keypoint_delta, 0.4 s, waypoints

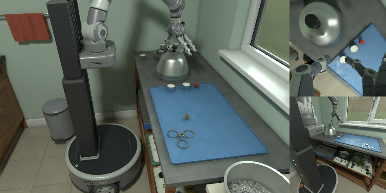R 187 484 1309, 5 100 6, 76 0 -65, 41, tips 0 -33 176, 30 125 157, 0 31 178, -30 124 157. Base. Camera 1508, -1 54 84, 100 2 0

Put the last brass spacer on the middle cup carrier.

R507541353502500503508499511t500500500i500500500m500500500r500500500 B500500500
